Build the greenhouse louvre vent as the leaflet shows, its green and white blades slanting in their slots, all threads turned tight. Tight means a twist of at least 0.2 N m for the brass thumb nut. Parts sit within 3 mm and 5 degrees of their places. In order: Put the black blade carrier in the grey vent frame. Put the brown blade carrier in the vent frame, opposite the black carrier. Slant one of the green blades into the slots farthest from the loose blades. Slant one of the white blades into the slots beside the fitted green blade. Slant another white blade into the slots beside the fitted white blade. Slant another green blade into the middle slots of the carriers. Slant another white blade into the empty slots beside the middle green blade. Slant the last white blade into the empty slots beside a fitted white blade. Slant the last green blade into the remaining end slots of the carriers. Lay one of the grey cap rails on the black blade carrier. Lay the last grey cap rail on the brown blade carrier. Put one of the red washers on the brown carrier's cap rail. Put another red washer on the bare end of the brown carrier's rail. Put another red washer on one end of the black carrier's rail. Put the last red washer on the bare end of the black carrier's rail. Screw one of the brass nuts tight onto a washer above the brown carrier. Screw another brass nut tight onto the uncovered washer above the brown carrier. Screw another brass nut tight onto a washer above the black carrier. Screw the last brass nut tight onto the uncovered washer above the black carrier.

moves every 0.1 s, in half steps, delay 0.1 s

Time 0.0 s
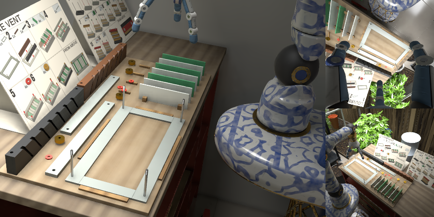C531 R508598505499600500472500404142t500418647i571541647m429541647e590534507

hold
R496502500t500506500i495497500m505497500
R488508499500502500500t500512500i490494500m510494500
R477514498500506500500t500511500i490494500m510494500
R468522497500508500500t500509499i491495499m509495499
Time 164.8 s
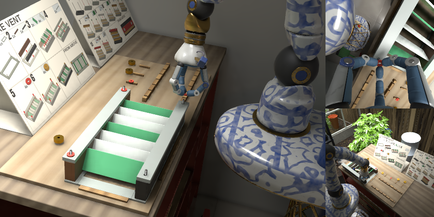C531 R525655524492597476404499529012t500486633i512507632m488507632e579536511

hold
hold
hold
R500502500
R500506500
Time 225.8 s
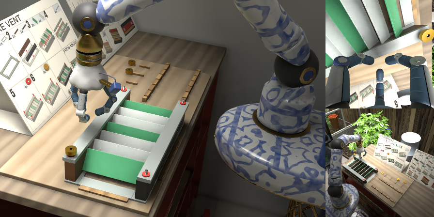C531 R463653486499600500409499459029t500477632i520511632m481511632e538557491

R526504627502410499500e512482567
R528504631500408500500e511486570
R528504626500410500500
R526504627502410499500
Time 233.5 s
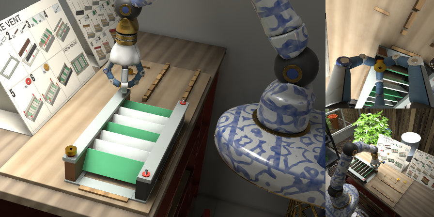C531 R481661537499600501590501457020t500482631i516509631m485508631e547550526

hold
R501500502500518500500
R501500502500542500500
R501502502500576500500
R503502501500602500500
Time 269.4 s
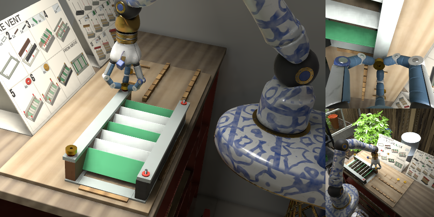C531 R481659537500600500417500556026t500478632i517508631m482512632e542552504

R500478562498454501500t500499500i501502501m500499500
R501496592500430500500t500499501m499499501
R501510612500414500500i501502501
R500518623500404500500t500500501
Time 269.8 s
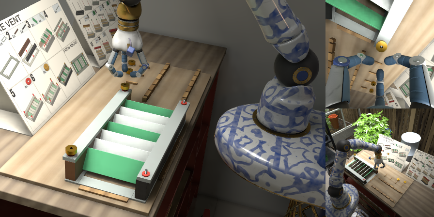C531 R481654548500600500404500528028t500478632i518510631m481512632e542552511

R501522625501402502500i501501501
R503524624501400502500e484538585
R501526625501402502500e487546586
R500532619501406502500e490552586
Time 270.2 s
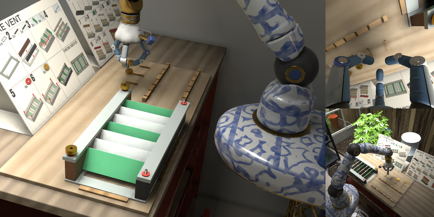C531 R482659575500600500409500458029t500478633i519511632m480511633e538559529

R500538610501414502500e494556582
R500544581501436502500
R500548548501462502500
R498540519501482502500
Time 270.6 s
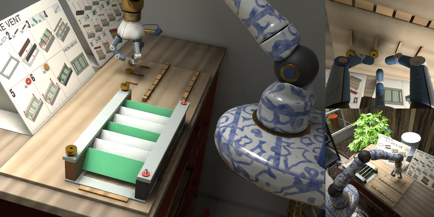C531 R482666597501600500448500414029t500478633i519511632m480511633e536570546

R498530505
R499520498
R499512498
R500506500501500502500
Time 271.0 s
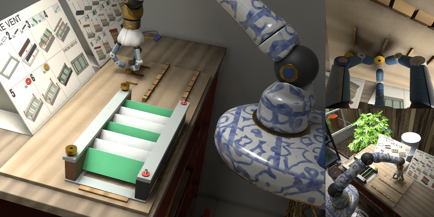C531 R482673600500600500455500411029t500478633i519511632m480511633e535575549

hold
hold
hold
R500508500
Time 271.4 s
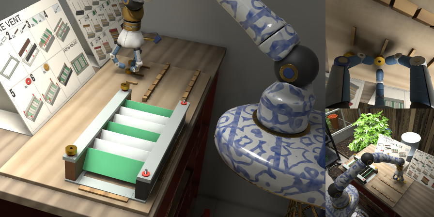C531 R482674600499600500455500411029t500478633i519511632m480511633e535575549

R500516500502498499500
R500520500
R500518500
R500514500
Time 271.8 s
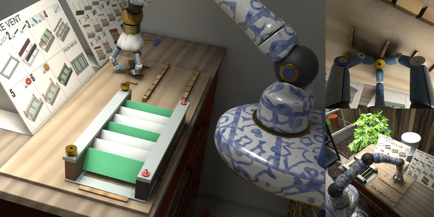C531 R482678600500600501456501410029t500478633i519511632m480511633e534576550

R500510500
hold
hold
hold
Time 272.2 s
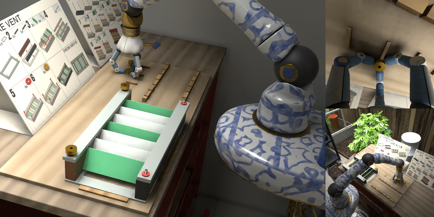C531 R482679600500600501456501410029t500478633i519511632m480511633e534577550

Rt500505500i496498500m505497500
hold
Rt500505500i496498500
Rt500500499i498499499m502499498
Rt500504496i493496495m507496494
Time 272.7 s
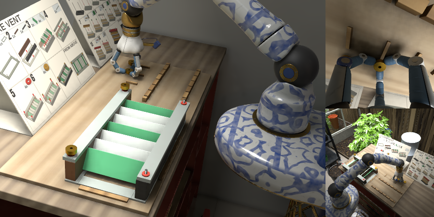C531 R482679600500600501456501410023t500481633i517510633m483510634e534577550

Rt500508494i488493491m512493491
Rt500509494i487493491m513492491
R500498500
hold
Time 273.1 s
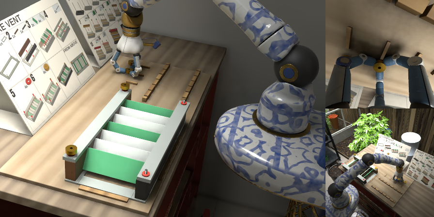C531 R482679600500600501456501410020t500482631i516508631m484509631e534577550

Rt500508496
hold
hold
R500494500
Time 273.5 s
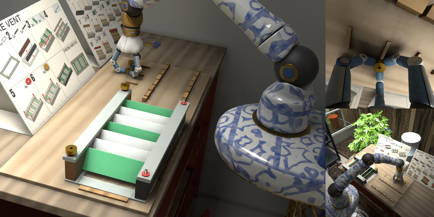C531 R482679600500600501456501410020t500482631i515508631m484509631e534577550

R500488500
R501474497
R507462490500494500500
R521452464500480500500
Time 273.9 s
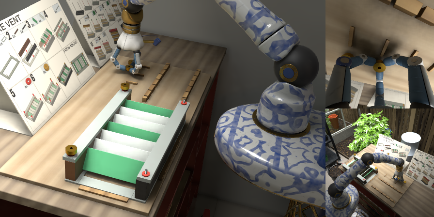C531 R482676600500600501456501410020t500482632i515508631m484509631e534576549

R535446437500464500500
R549448415500448500500
R556454401499440498500
R561460394499436498500
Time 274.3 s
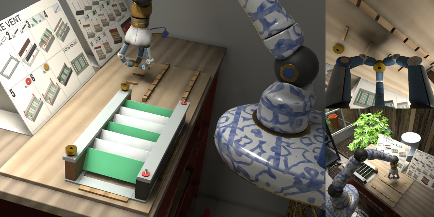C531 R490665586499600502484501401020t500482632i515508631m484509631e542561542

R562464392499436498500
R562464392497434499500
R562464392496434497500
R563464393498434496500
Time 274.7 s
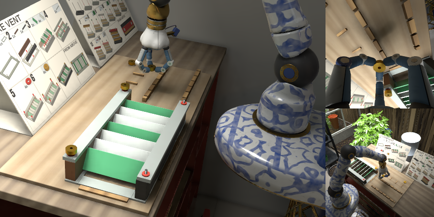C531 R502658563498600501530502405020t500482632i515508631m484509631e557546531

R562464392499436498500
R562464392499434498500
R563468393499434498500
R557476400498440496500
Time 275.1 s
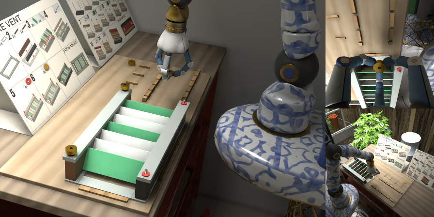C531 R515650541498600502570503429020t500482632i515508631m484509631e574537518

R550488413496446497500
R535508437496462497500
R523524463497478499500
R508526483497490499500
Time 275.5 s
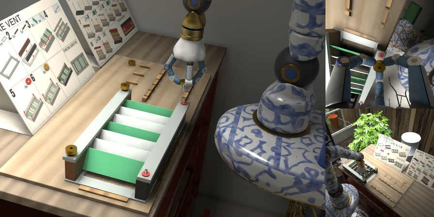C531 R525650525499600501590502456020t500482632i515508631m484509631e586535508

R502520495
R502514499
R500510500
R500508500
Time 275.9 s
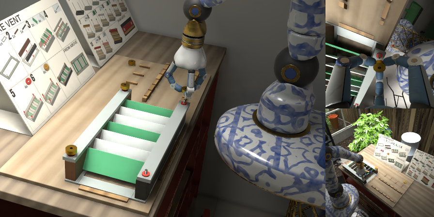C531 R525654523499600500591501458020t500482632i515508631m484509631e584535510

R500506500
hold
hold
hold
R498502501
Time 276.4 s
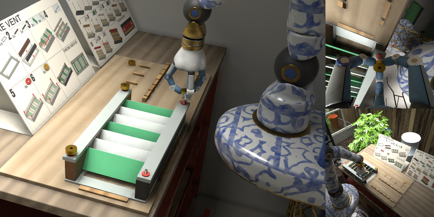C531 R525655523499600500591501458020t500482632i515508631m484509631e583535510

R499506503
R499510503
R501510502
R501510502
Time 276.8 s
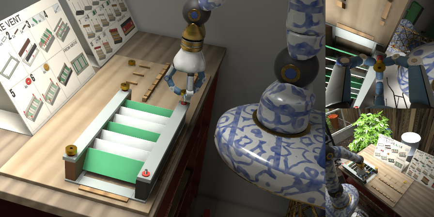C531 R525656524499600500591501458020t500482632i515508631m484509631e581535511

R500512500
R500512500
R500510500
R500510500
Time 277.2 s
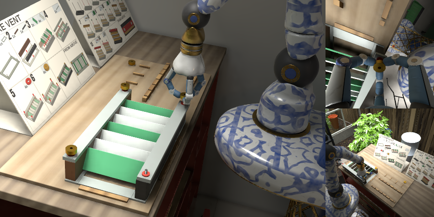C531 R525659524499600500591501458020t500482632i515508631m484509631e579536512

R500510500
R500510500
hold
hold
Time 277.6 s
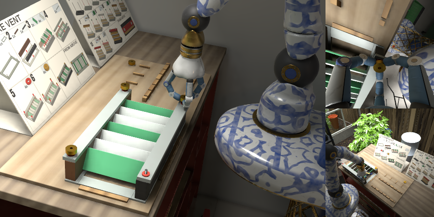C531 R525661524499600500591501458020t500482631i515508631m484509631e578536513

R500500500
hold
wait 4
R500500500502518499500t500508495i489495494
R500500500502542499500
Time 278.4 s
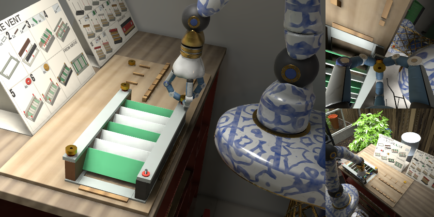C531 R525661524499600500590501457020t500482631i515508631m484509632e578536513

R500500500500576500500
R500500500500602500500
R502500499500614500500
R502500499500616500500
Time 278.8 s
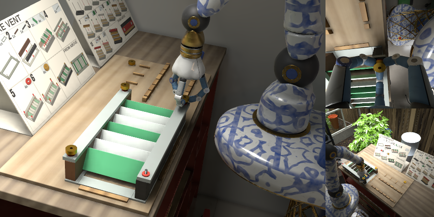C531 R525661524499600501551501414020t500482631i516508631m484509632e578536513

R500500500500618500500
R499500498500618500500
R499500498500618500500
R499500498500618500500
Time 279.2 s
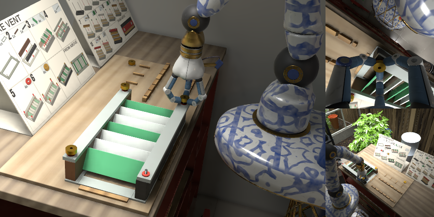C531 R525661524499600501469500405020t500482631i516508631m484509632e577536512

R499500498500618500500
R499500498500618500500
R500500500500616500500
R500500500500616500500
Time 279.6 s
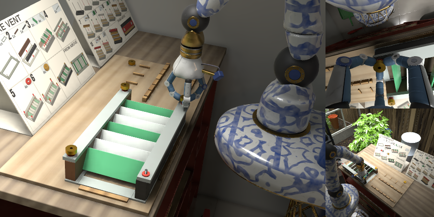C531 R525661524499600500408500461020t500482631i515508631m484509632e577536512

R499500498500616500500
R497500499500618500500
R498500501500616500500
R498500501500618500500
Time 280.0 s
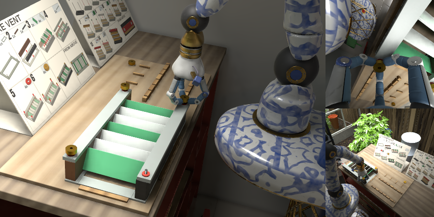C531 R525661524500600500410500543020t500482631i515508631m484509632e577536511

R498500501500616500500
R498500501500618500500
R500500500500616500500
R500500500500616500500
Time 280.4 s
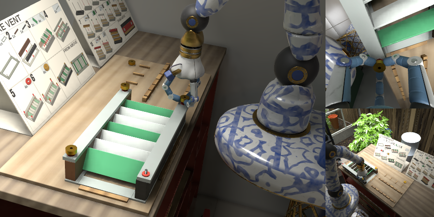C531 R525661524499600500473500596020t500482631i515508631m484509632e576536511

R500500500500616500500
R500500500500616500500
R500500500500616500500i488495492m512492492
R500500500500616500500
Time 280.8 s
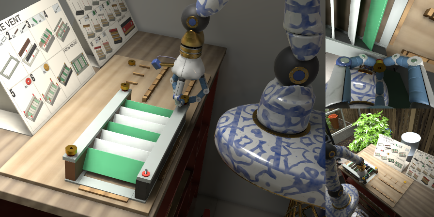C531 R525661524499600500553501584020t500482631i515508631m484509632e577536510

R501500502502618499500
R500500500502614499500
R500500500500592500500
R500500500500568500500
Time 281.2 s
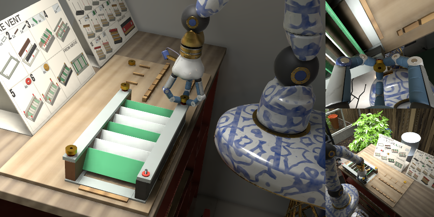C531 R525661524499600500598501518020t500482631i515508631m484509632e577536510

R500500500500536500500
R500500500500512500500
hold
hold
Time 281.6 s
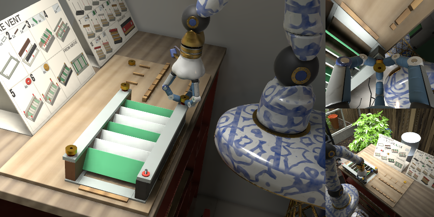C531 R525661524499600500600501495020t500482631i515508631m484509632e577536509

R500500500500494500500t500506497i491496495m509494495
R500500500500488500500t500502499i497499498m503498498
R500500500500478500500t500499500i501500500m500501500
R500502500500468500500t500499500i501500500m500501500
